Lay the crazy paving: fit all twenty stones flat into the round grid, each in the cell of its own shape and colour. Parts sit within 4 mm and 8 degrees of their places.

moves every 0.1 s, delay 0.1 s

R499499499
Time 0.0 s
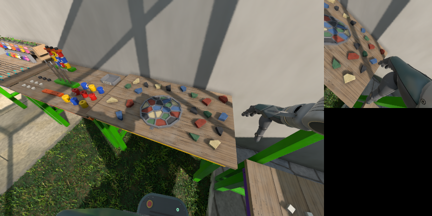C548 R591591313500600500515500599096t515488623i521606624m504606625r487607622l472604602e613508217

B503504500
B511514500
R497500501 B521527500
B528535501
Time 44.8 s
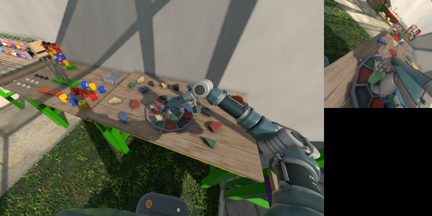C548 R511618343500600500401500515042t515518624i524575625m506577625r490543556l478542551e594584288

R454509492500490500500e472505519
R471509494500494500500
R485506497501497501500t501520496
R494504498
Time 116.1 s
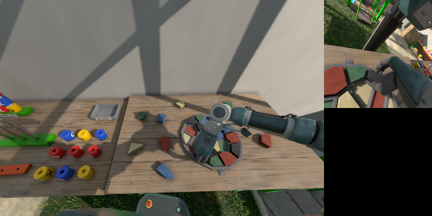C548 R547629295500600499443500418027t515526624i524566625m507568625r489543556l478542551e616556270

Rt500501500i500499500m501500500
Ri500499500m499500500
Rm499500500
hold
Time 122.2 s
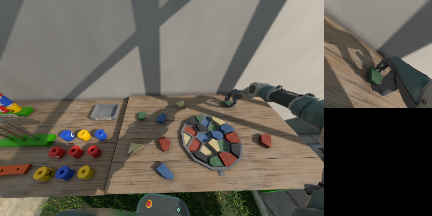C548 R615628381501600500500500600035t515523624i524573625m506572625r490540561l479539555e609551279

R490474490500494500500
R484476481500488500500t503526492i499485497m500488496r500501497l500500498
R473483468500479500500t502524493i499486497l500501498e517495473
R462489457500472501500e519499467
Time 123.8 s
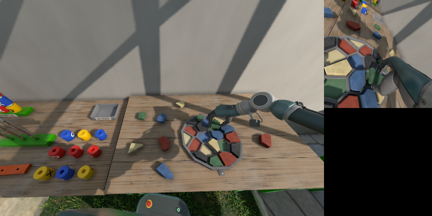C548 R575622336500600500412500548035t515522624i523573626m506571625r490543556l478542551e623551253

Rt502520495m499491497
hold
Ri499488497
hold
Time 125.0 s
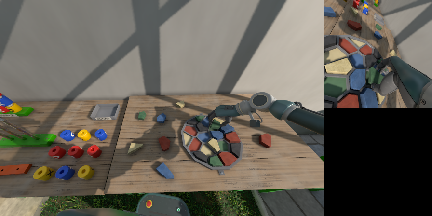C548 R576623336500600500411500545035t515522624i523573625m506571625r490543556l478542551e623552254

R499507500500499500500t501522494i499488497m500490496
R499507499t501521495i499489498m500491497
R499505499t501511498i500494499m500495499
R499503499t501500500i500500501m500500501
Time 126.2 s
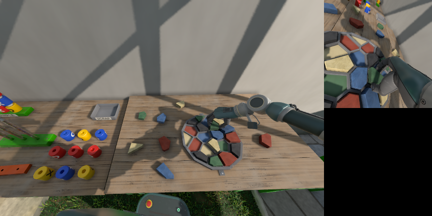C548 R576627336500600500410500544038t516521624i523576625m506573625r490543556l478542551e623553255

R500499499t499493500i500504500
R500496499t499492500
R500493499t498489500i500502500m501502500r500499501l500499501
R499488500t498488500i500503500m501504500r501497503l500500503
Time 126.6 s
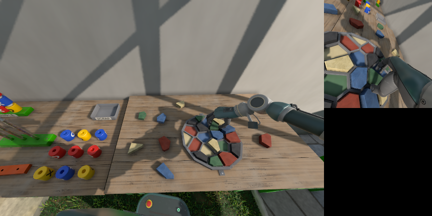C548 R576626336500600500410500544047t516516624i523579625m506577625r490542556l478542551e623553255

R497485501500501499500t498490500i500502500r500498506l500499504
R490485508500504499500t499495500l501497504
R482488517500507500500t500503500r500500503l501498504e494491516
R470492531500512500500t501505500r500500502l501499504e488489530
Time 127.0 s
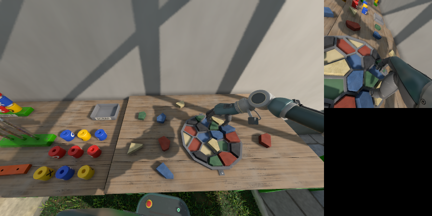C548 R572620340500600500413500549058t514508624i523581625m506581625r490540562l478539556e621550258

R460497542500517500500r500500502e481488541
R453500549500520500500r500500502e473487550
R450500553501521500500t500501500r500500502e465485554
R449500554501522499500r500500502l500500501e456482556
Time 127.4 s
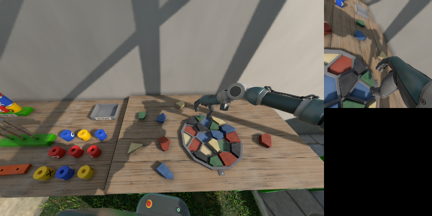C548 R555620359500600499429501570054t515512624i523581625m506581625r490540564l479539559e611544277

R450502552501522499500i501500500e449481553
R456506545501519500500e453494544
R465511536502515500500e461507534
R478512523501510500500
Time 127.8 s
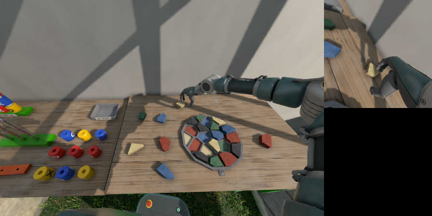C548 R537622378500600499450501586054t515512624i524581625m506581625r490540566l478539560e592541295

R488509512501506500500
R495505504
hold
hold
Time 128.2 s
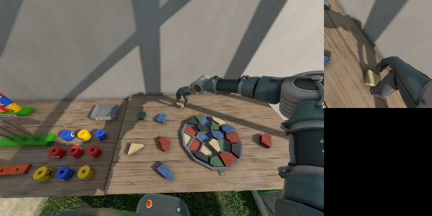C548 R534625382500600500454500589054t515512624i524581625m506581625r490540566l478539560e588542298

hold
R499504499
R498508499t500502500i500498500m500499500
R498510499t500506500i499497500m500498500l501500499
R499508499t500502500i500498500l501500500
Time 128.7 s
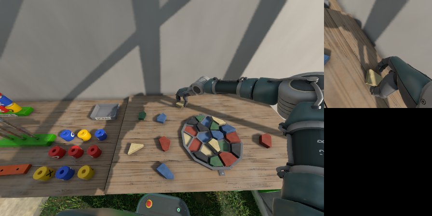C548 R533628382500600500454500589051t515514624i524580625m506580625r490540566l479539560e587544299

R499506499t500505500i500498500m500498500
R499505499t501512498i500493499m500494499r500501498l500500498
R499503499t500504500i500495500m500496500r500500501l499500500
R499501499t500498501i500496501m500496501r500500501l500500501
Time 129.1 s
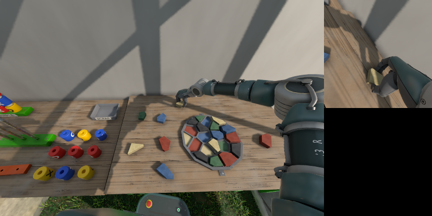C548 R534630382500600500454500589039t515521623i524575625m506575624r490540565l479539559e587545299

Rt500498501i500500501m500501501l500500501
Rt501512498i499495499m500496499r500500498l501500499
Rt502527493i499488497m500488496r500500497l501500497
Rt503531490i498484496m500485495r500500497
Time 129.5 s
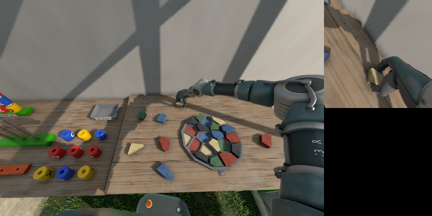C548 R534630382500600500454500589036t515522624i524574625m506573625r490540564l479539558e587545299

Rr500500497l501500497
R499495499t502529491i498483496m499485496r500500497
R499490499r500500497l500500498
R499482499r500500497l500500498
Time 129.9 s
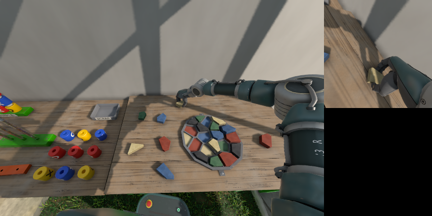C548 R534629382500600500454500589035t515523624i523573625m506572625r490540561l479539555e587544299

R498477498t502528492i499485497m500487496l500500498
R498473499t502525493i499486497m500488496r500501497l500501498e502486496
R498473499t502524493i499487497m500489496l500501498
R499479499t502522494i499488497m499490497
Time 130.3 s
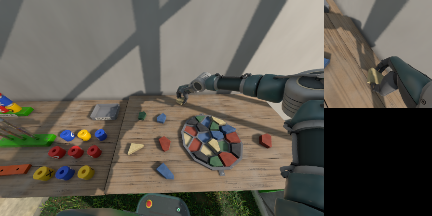C548 R533619382500600500454500589035t515522624i524573625m507572625r490541558l479540553e588539297

R499487499t501521495i499489498r500501499l500501499
R499493499t501520495m499491497
R499497499r499501499l500501499
Rr499501499l500501499
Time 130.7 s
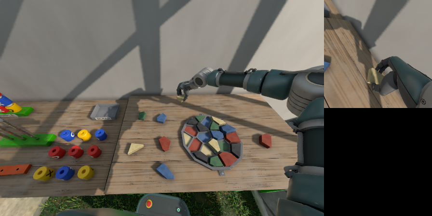C548 R533615382500600500454500589036t515522624i524573625m506572625r490542556l478541551e589537297

hold
Rt502522494i499488497m500490497r500501499 B499500500
B491501500
B476504500
Rt502523494m500489497 B460507500
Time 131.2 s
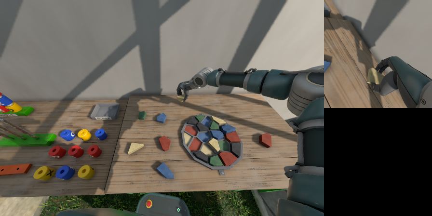C548 R533616381500600499454500589035t515522624i524573625m506572625r490543556l478542551e588537295

Rt502524493i499487497 B449509500
B445510500
Rm499489496 B450509500
Ri498488497 B461507500
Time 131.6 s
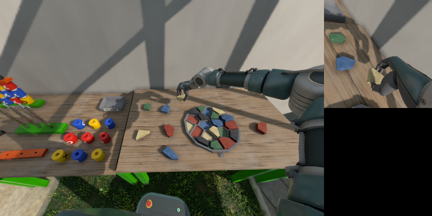C548 R533615382500600500454500589035t515522624i524573625m506572625r490543555l478542551e589537298

B478504500
hold
hold
hold
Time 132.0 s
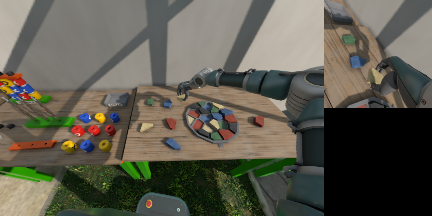C548 R534616382500600500454500589035t515522624i523573625m506572625r490543555l478542551e589538297

Rt502525493i499486497
hold
hold
hold
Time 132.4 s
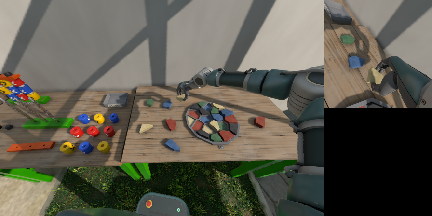C548 R533615382500600500454500589035t515522624i523573625m506572625r490543555l478542551e589537297

hold
hold
Rt502524493i499487497
hold
R501499496500502500500
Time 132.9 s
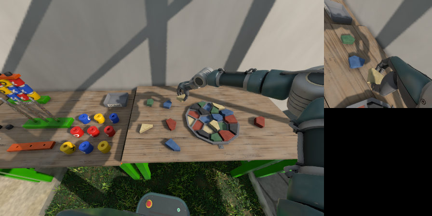C548 R533615382500600500454500589035t515522624i523573625m506572625r490543555l478542551e589538297

R503499492500505500500
R510499482500513499500e509490491
R516499472500521499500e519494484
R523500461500530500500e531506476
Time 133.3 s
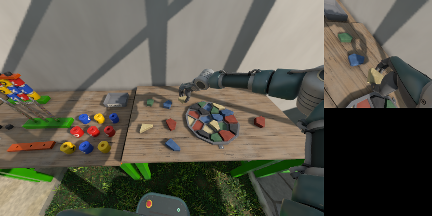C548 R538616375501600500470501595035t515522624i523573625m506572625r490543555l478542551e594534292

R528499454500536500500e534512473
R532499450501540500500e528507474
R533498448501542500500
R533502447500543499500
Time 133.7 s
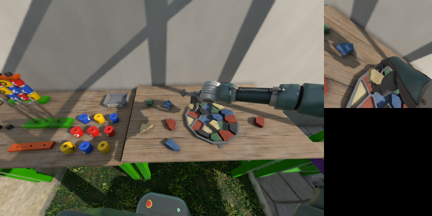C548 R551615355499600501525499597035t515522624i523573625m506572625r490543555l478542551e606537282

R533505447499543499500
R530510452499538499500e511505488
R525513459499532500500e507506492
R517512472498522500500
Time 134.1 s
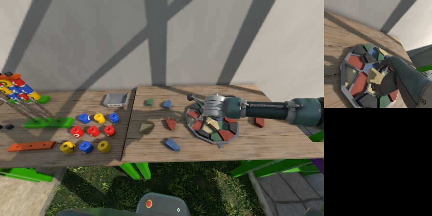C548 R564619336500600502571499570035t515522624i523573625m506572625r490543555l478542551e611540276

R509511483498513499500
R503507493499506499500
R500503497
hold
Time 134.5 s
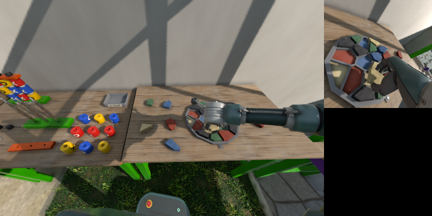C548 R566622332500600501579500561035t515522624i523573625m506572625r490543555l478542551e611542276

hold
R499502499499499500500t501524493
R499504499
R499507499
R498508500
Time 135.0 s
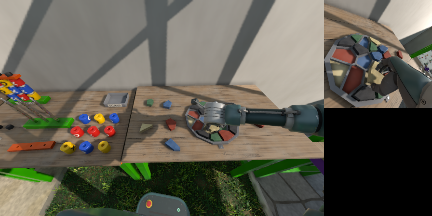C548 R566624332500600500579500562035t515522624i523573625m506572625r490543555l478542551e611543276

R498507500
R499506499t501518496i500491499m500492498
R499504499t500506499i500497499m500497499
R499503499t500501500i500499500m500499500
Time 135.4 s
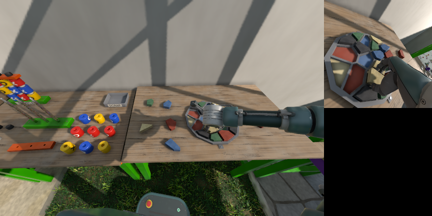C548 R566627332500600500579500562036t515522624i524573626m506573625r490543555l478542551e611544277

Rt500501500i499499500m500499500
Rt500501500m500499500
Ri500499500
Rt501504500i500498500r500498510l501497509
